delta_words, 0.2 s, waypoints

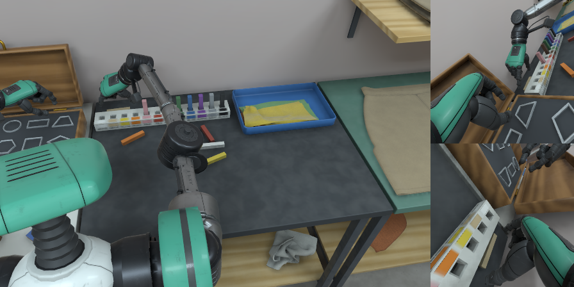R -331 744 920, -6 92 38, -99 0 -15, 66, tips 15 -8 124, 15 102 125, 6 43 75, -10 40 66, -21 39 59. L -498 666 801, 29 88 37, -55 47 -69, 12, tips 15 -28 125, 16 -67 126, 6 -43 74, -10 -40 66, -22 -39 59. Base. Camera 1593, 1 72 70, 100 -1 0

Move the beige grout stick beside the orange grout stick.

R left 1 down 4 tipaway 0 close 1t500500500i500500500m500500500r501500500l500500500 L right 0 close 1t500500500i500500500m500500499r500500500l500500500 B500500500
